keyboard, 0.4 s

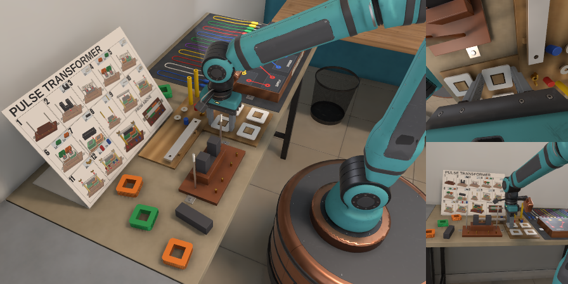R 22 707 791, 3 100 7, -91 0 42, 57. Camera 726, 0 70 71, 100 0 0

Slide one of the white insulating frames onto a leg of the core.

> r8 x10
